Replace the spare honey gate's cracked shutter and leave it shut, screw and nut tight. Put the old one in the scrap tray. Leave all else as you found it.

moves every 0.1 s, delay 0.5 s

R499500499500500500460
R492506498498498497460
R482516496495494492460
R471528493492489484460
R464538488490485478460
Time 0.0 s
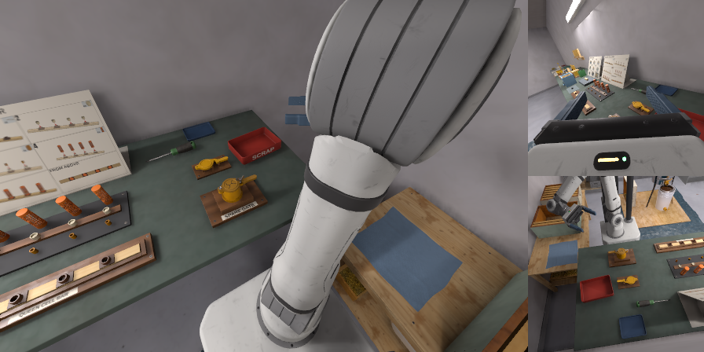C547 R512564364401507515516516597110e520517288

R461545483490483472461
R463549480493481468500
R470550479497480465500
R478549481502479463500
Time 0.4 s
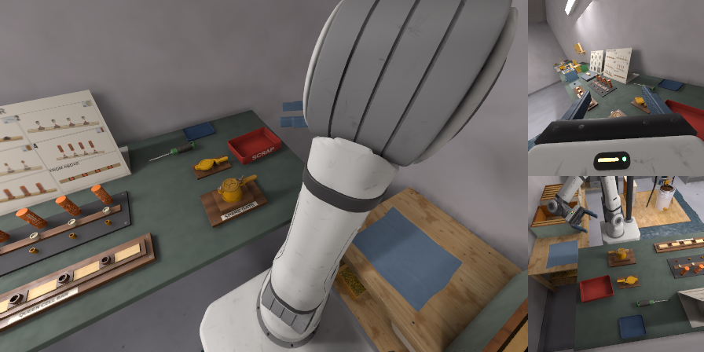C547 R508568363402515509512519597089e519516288

R484543486507478463500
R489536492512478465500
R491528501517478468500
R490520509521477472500
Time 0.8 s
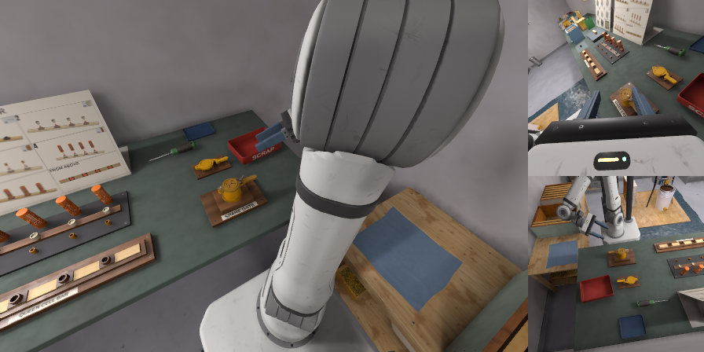C547 R493587356417553481497529596053e516516286

R487511514523478477500
R485505515521481483500
R487501512516486489500
R490499508510492495500
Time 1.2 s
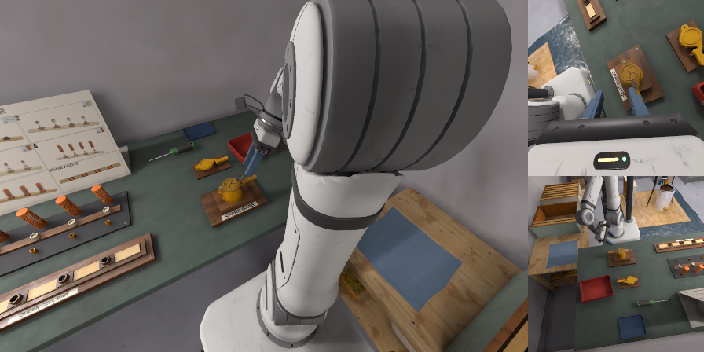C547 R487604352462588471481523595045e514516283

R495499503505496498500
R498500500
hold
hold
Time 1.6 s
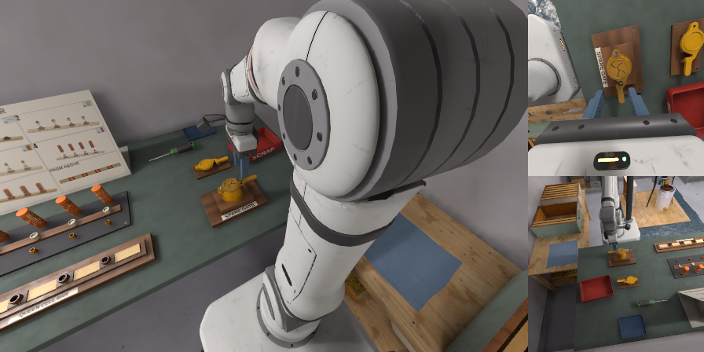C547 R481608357497600494457504590045e514516280

hold
hold
hold
R499501499
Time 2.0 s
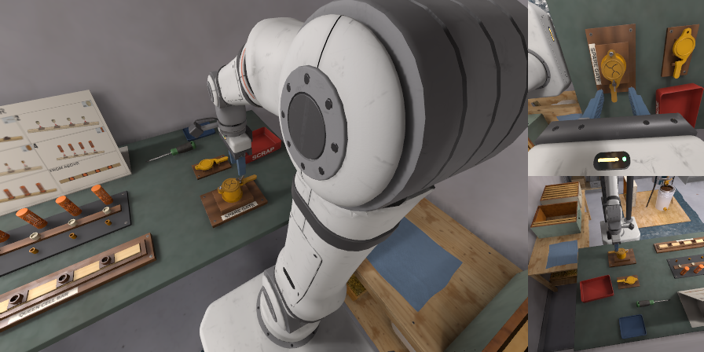C547 R479607359500600500452500588045e514516278

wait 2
R499502499500500500477
R499509498
R500516498
R500519498500501500500
R500517499
R500514499
R500511499
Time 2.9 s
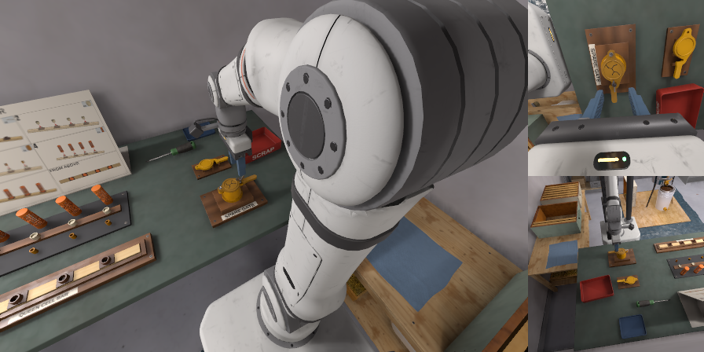C547 R479608359500600500452500588045e514516278

R499507499
hold
hold
R500500500500500500478
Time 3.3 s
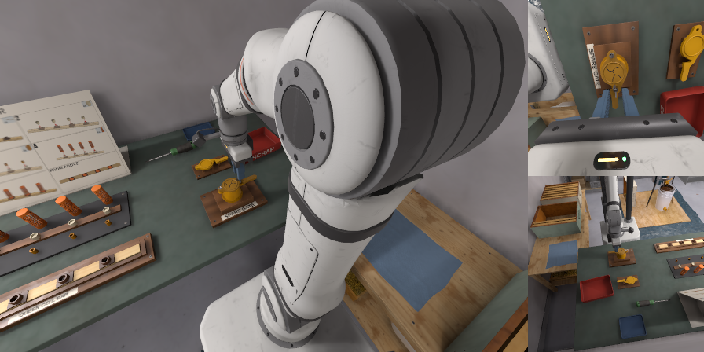C547 R480615358500600500453500588022e513516281

hold
hold
hold
hold
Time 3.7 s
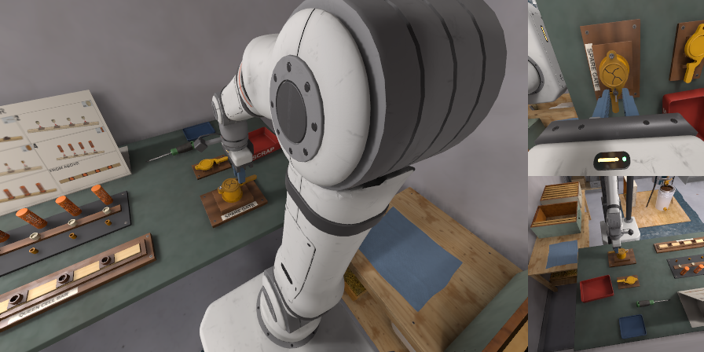C547 R480618358500600500453500588022e513516282

R498500500
hold
hold
R498500500500476500500
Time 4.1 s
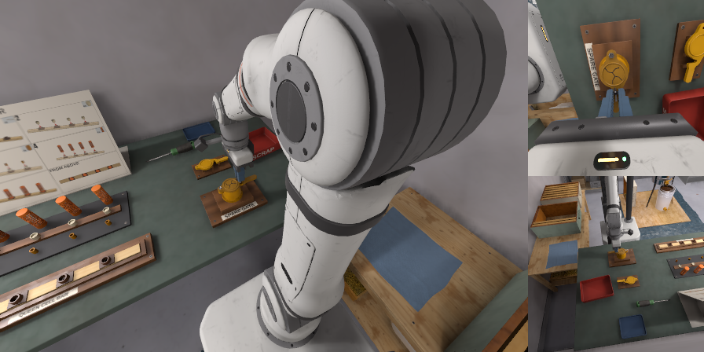C547 R480618358500600500453500588005e513516282

R498500500500452500500
R498500500500440500500
R498500500500439500500
R498500500500438501500
R498500500500438501500
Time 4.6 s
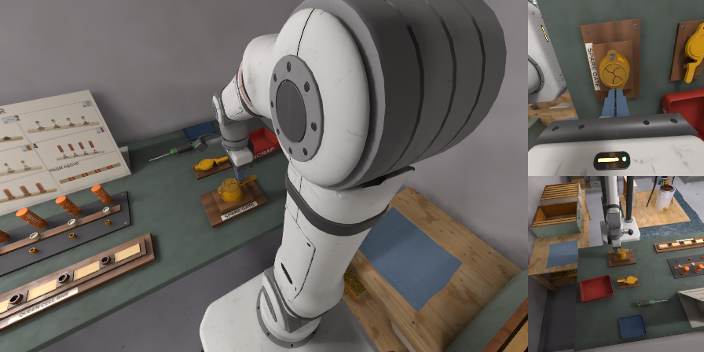C547 R480618358500600500443500582002e512516282

R498500500500438501500
R498500500500438500500
R498500500500439500500
R498500500500439500500
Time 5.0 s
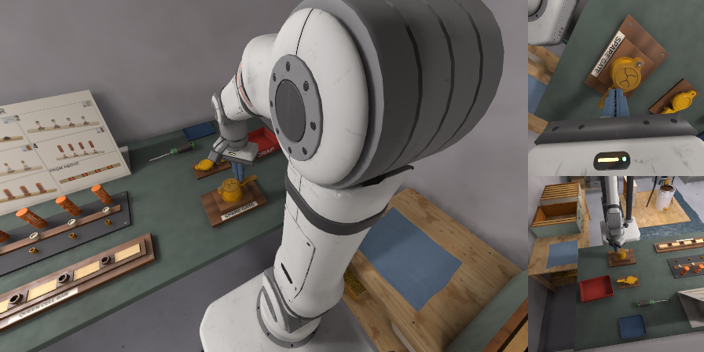C547 R480618358500600500403501522002e512516282

R498500500500438501500
R498500500500438501500
R498500500500439501500
R498500500500439501500
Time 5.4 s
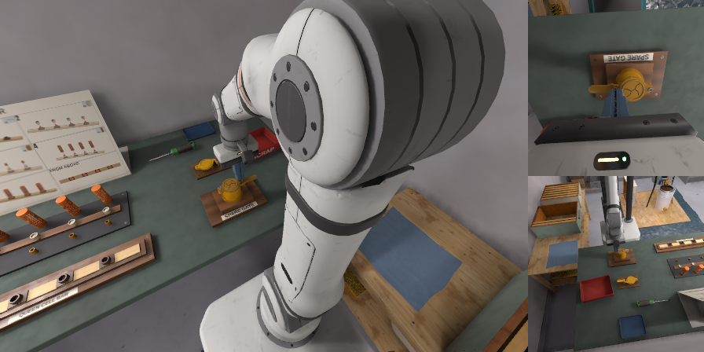C547 R480618358500600500420500439002e512516282

R498500500500438501500
R498500500500438501500
R498500500500439501500
R498500500500439501500
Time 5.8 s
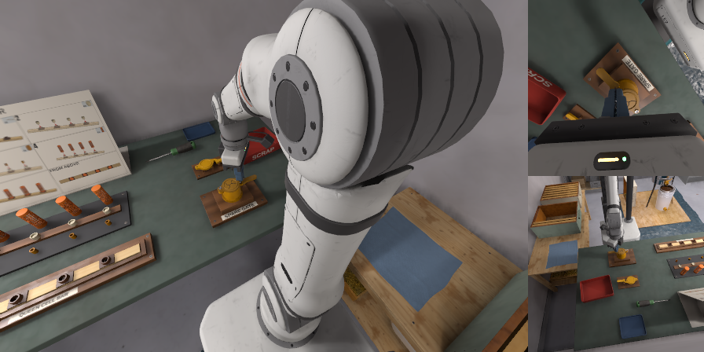C547 R480617358501600500505500400002e512516282

R498500500500439501500
R498500500499442501523
R498500500499462501500
hold
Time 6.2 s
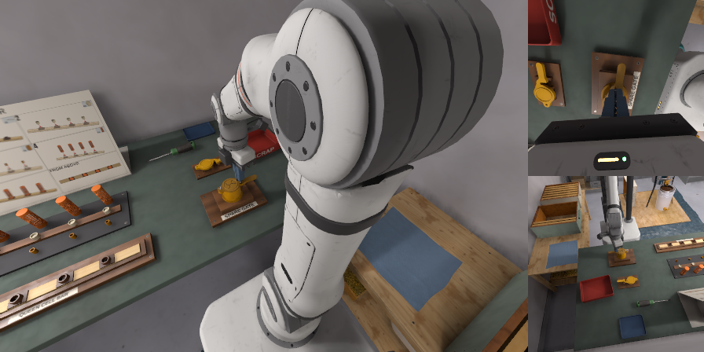C547 R480617358501600500573499432002e512516282

hold
R499500499500500500500
hold
hold
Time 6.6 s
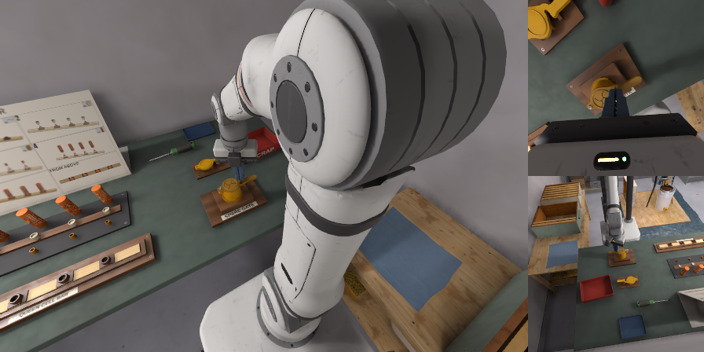C547 R480617358500600500600500510008e513516282

hold
R499485500500501500500
R497471502500505500535
R490474509500520500500
R481489518500537499500
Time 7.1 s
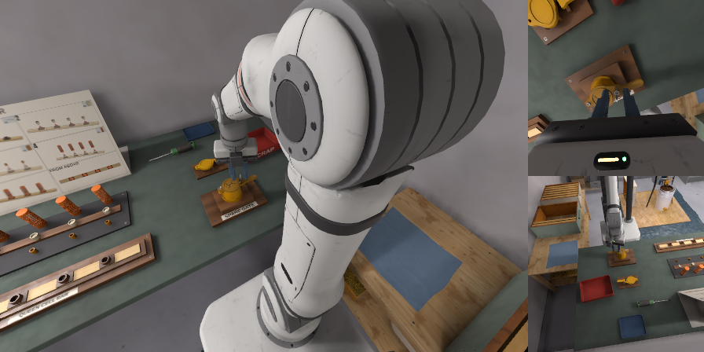C547 R480617358500600500599500512025e513516282

R475500525500548499500
R473503527500553500500
R473503527500555500500
R473503528500556500500
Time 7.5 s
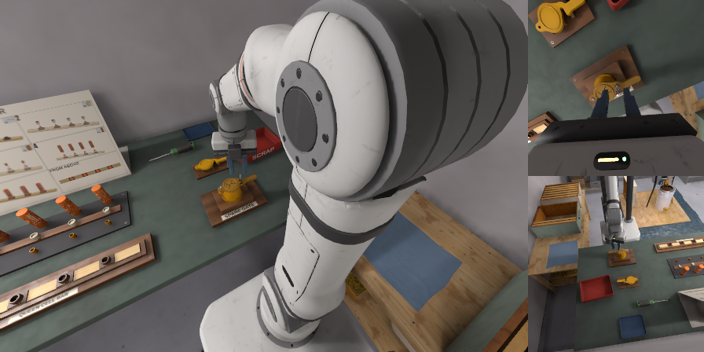C547 R479610359500600500600500506031e513516280

R472504528501556500500
R472504527501556500500
R473504527500556500500
R473504527500556500500
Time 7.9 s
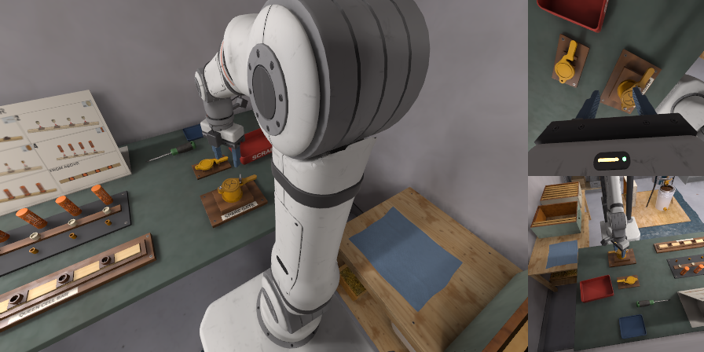C547 R468609371500600500575500434060e507517293

R473504527500555500500
R472503527500555500500
R473503527500556500500
R473504527500556499500
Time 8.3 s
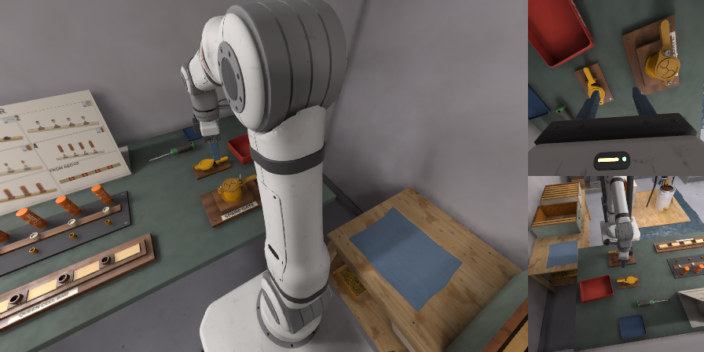C547 R457611382500600500504500400060e499520305

R472504527500556499500
R472504528501556500500
R473504527501556500500
R473504527501555500500
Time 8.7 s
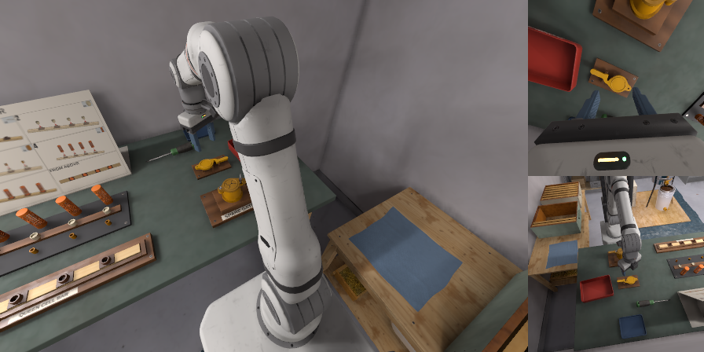C547 R447612392500600500439500420060e493524314

R473504527500555500500
R473504527500555500500
R473505526501554500500
R475509524501550500500
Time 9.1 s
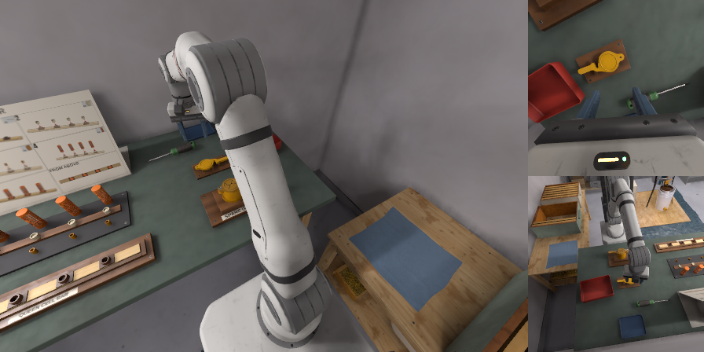C547 R436613404500600500401500488060e485532326

R482520517501536500500
R491530510500520500500
R496529503
R499522500500502500500
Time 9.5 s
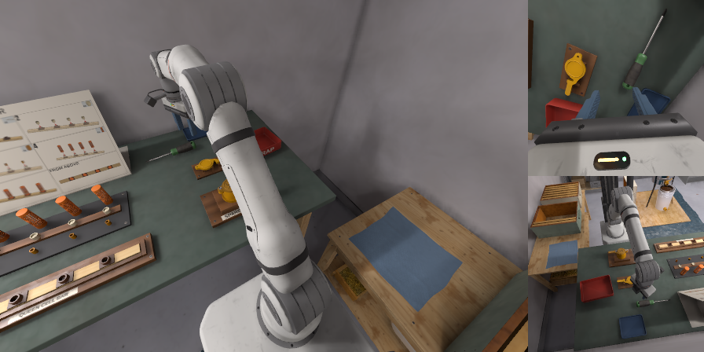C547 R425615415500600499422501562060e476543337

R499512499
hold
hold
hold
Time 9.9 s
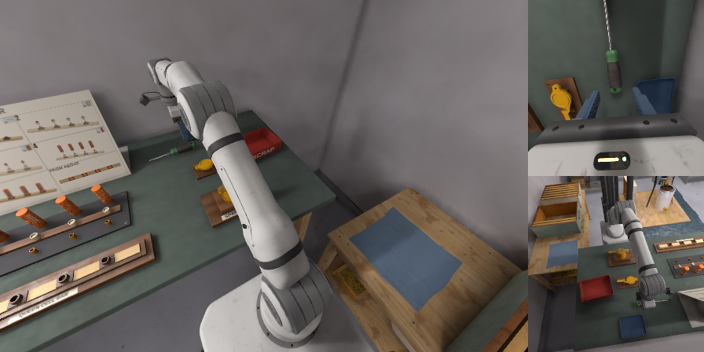C547 R419624422500600500456501590060e470553344

hold
R500510498500497500500
R501520497500495500500
R500523498500495500500
R500520499
R499518499
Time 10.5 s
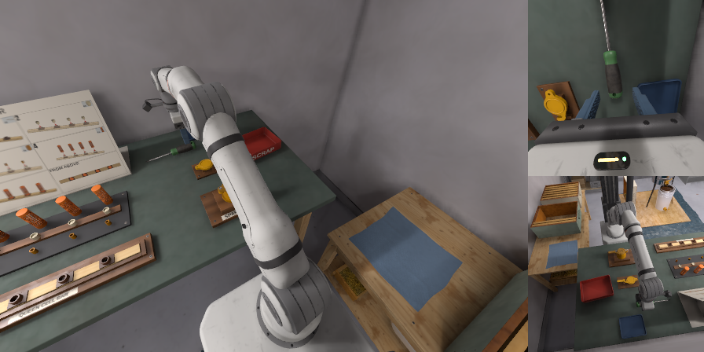C547 R419628422500600500457500590060e470555345

R500516499
R499510499
hold
hold
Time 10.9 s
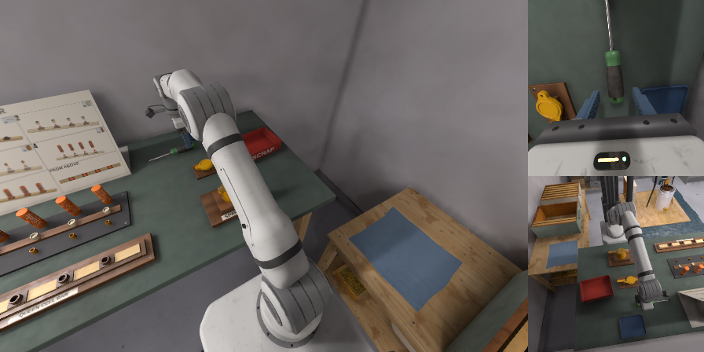C547 R419634421500600500452501588060e469555346

R499500500500500500460
R499500500500500500460
R500500500500500500460
R500500499501500500460
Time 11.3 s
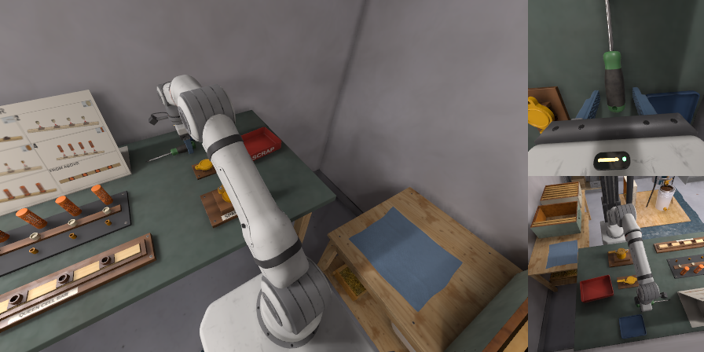C547 R419640421500600500451500587060e469556346

R499500499501500500460
R499500499500500500461
hold
hold
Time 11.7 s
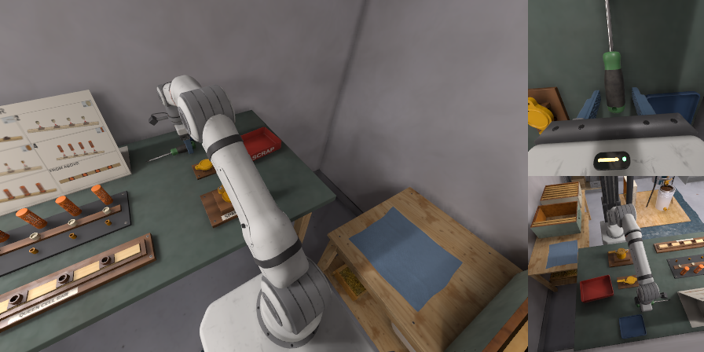C547 R419640421500600500451500587053e469557346

hold
hold
R499484499
R500468498501497500500
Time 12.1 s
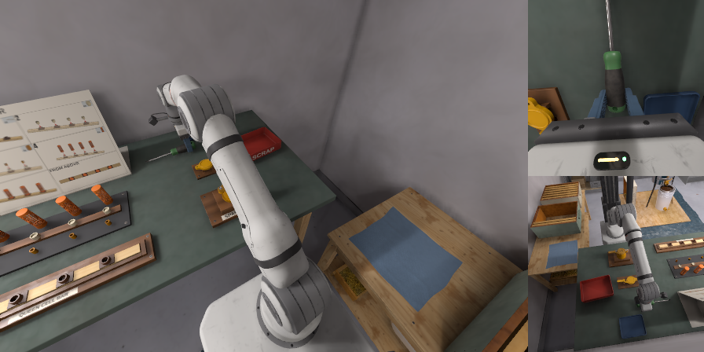C547 R419640421500600500451500587033e469556346

R505463494505486502500
R510470489508474503500
R515475484512464503500
R517478481515458502500
R518480480517455500500
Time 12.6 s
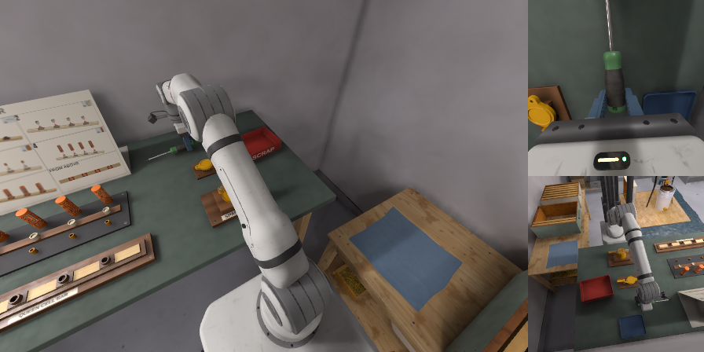C547 R419636421500600500451500587032e469556346

R519480480518454498500
R518480481519455496500
R518480480520456494500
R518483480520459492500
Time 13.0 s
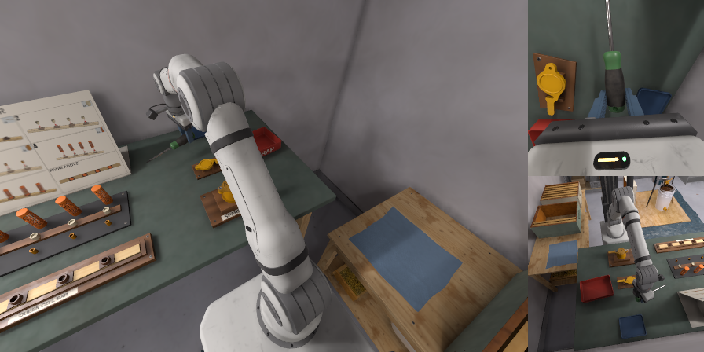C547 R424624416494599513421488560032e476543336

R518487479519465491500
R516498476513477493500
R515508474506489496500
R513510475
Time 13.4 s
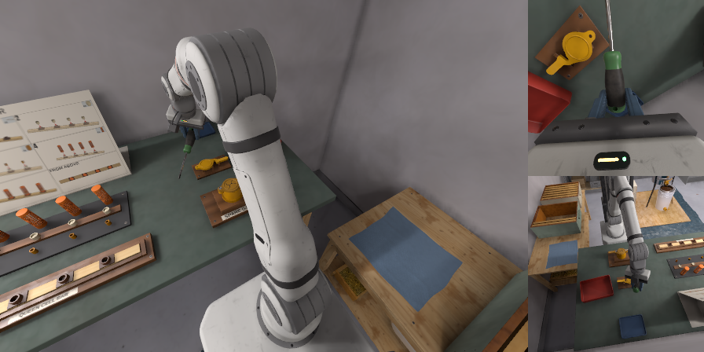C547 R432616409483593532402483496032e487528319

R511502478
R509489479498500499500
R509479481495500498500
R512476477491500495500
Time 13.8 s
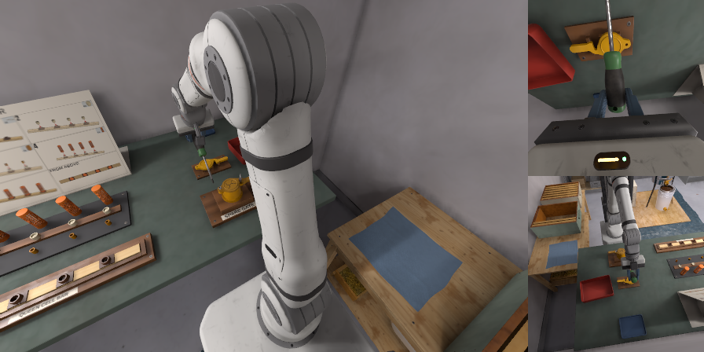C547 R439612399476587544412499453032e497520305

R513477475488500493500
R513479473487500492500
R514482471485500492500
R516485469484500492500
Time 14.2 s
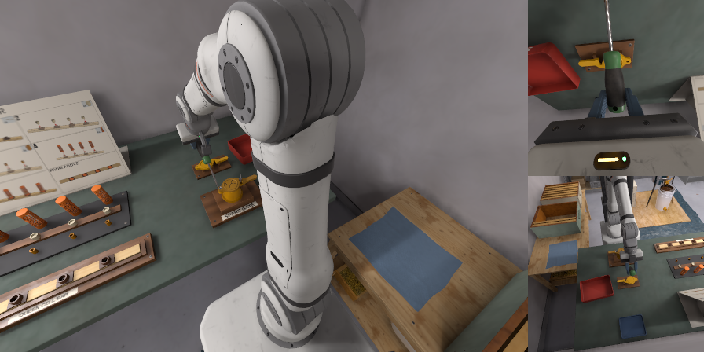C547 R444611391476587543412500452033e503518296

R516488469485500491500
R517490467485500491500
R517492467485500492500
R515496471487500493500
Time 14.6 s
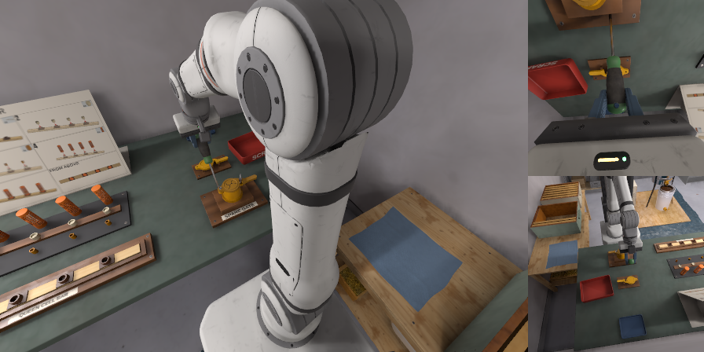C547 R450602381484594530412500452032e507517290

R511499477489500494500
R506500486
R502500494496500498500
hold
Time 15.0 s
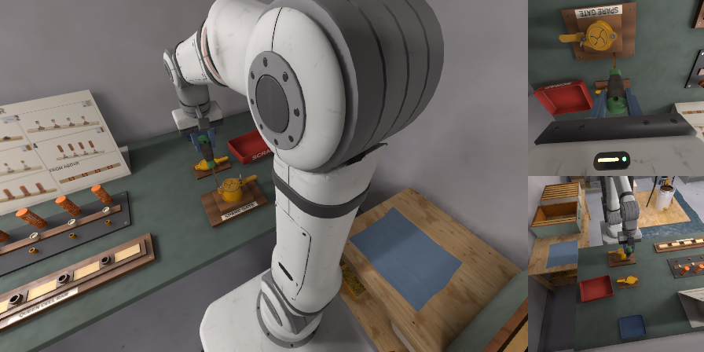C547 R457597368494599511412500452032e509516286

hold
R498490501498504499500
R496479504499511499500
R496470504500528499500
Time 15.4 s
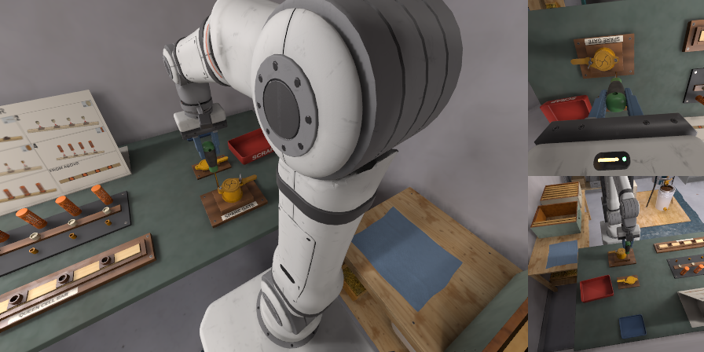C547 R461596361500600500413500452031e510516284

R498467501501543499500
R500464498501551499500
R501466497501553499500
R503476493501554499500
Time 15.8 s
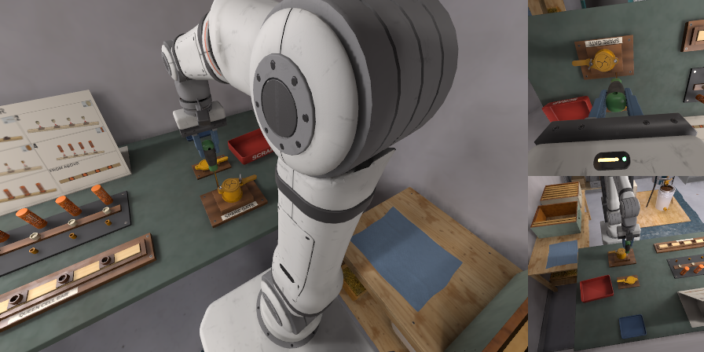C547 R460593361501600498411500455031e510516285

R505487487501553499500
R507496482500552499500
R508501482501547500500
R505504488501530500500
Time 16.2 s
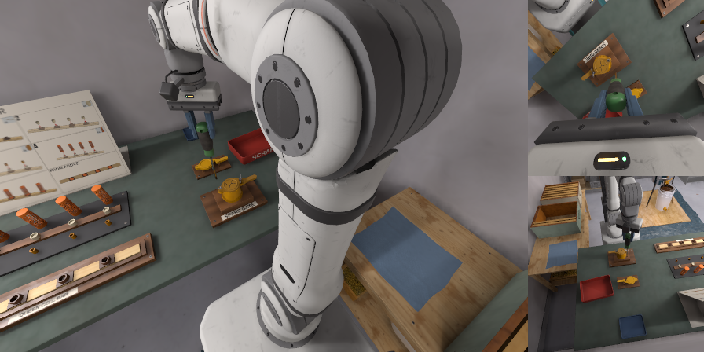C547 R460579361501600499401502514031e510516285

R502503495501512500500
hold
R499501500
hold
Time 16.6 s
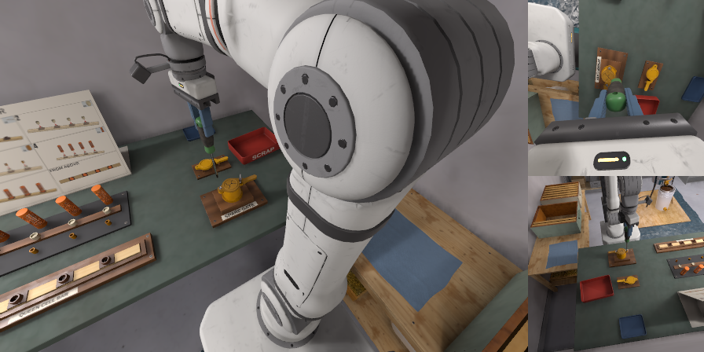C547 R463574356501600498437502578031e513516280

hold
R501502491501499501500
R504504484
R504506486
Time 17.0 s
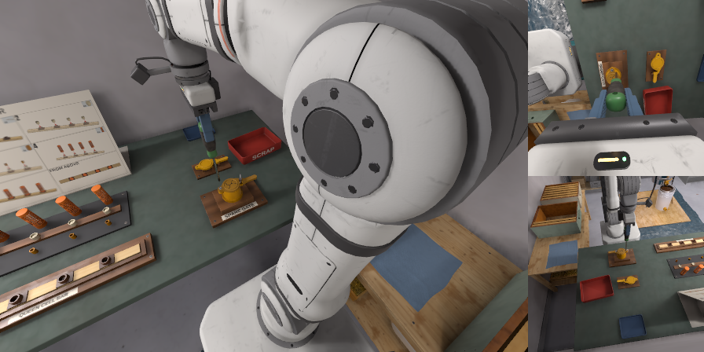C547 R464575354501600499453501588031e515516277

R500507495
R498507500
R499504500
R499504500
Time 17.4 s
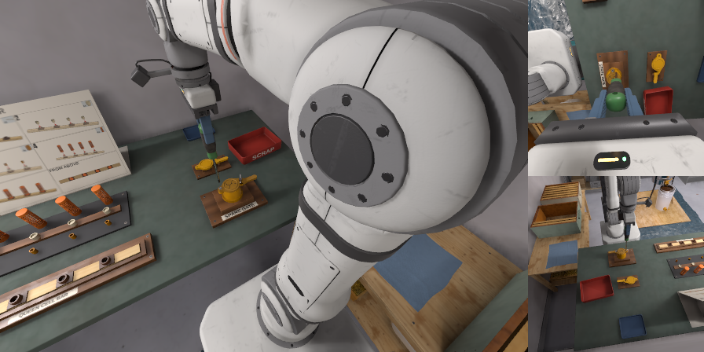C547 R465576351500600500452500588031e518516274

R499504500500500499500
R499506500
R499507500500497499500
R500508500500485499500
